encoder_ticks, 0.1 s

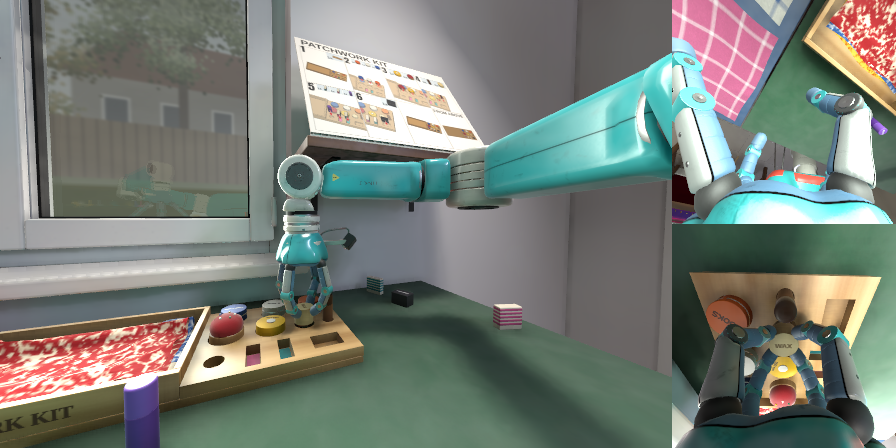R joints 77 56 -66 99 -93 91 118, 489 -229 833, 0 -1 -100, -51 86 -1, 26, tips 0 -20 122, 20 0 122, 0 19 123, -19 0 123. L joints 88 67 -58 108 -77 102 35, 441 250 968, 0 1 -100, 88 -47 0, 67, tips 0 40 124, 96 0 109, 0 -40 123, -96 0 109. Torso joints 328. Base. Head -36 2. Camera 152 -53 987, 81 -59 -4, -59 -81 0
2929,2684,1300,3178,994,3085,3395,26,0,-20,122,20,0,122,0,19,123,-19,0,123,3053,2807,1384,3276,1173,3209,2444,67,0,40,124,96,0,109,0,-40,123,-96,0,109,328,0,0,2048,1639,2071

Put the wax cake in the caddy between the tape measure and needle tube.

2926,2684,1299,3179,992,3083,3395,10,0,-6,115,0,0,111,0,-3,111,4,0,110,3053,2807,1384,3277,1173,3209,2444,66,0,40,124,96,0,109,0,-40,123,-96,0,108,328,0,0,2048,1639,2071
